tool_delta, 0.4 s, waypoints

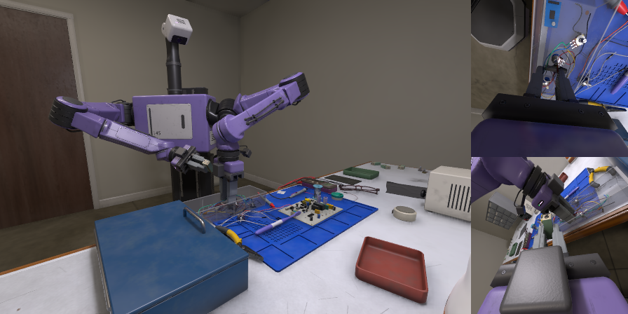R -106 170 729, 82 17 -54, -51 64 -58, 16. L -26 252 638, -3 100 3, 60 4 -80, 27. Camera 294, 0 19 98, 100 1 0

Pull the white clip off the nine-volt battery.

R501501496503500494484 L501498505497500501512
